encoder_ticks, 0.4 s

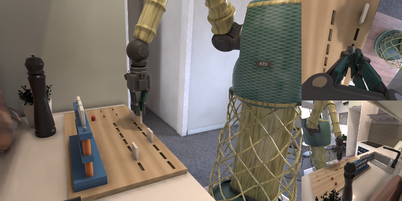R joints 140 3 -11 116 11 -25 97, 652 -337 99, 0 0 -100, -88 47 0, 7. Torso joints 730. Base. Camera 1230 186 381, -74 -60 -30, -63 78 0
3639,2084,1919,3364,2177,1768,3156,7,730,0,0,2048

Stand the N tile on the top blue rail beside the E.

3673,2062,1899,3278,2177,1639,3162,0,730,0,0,2048
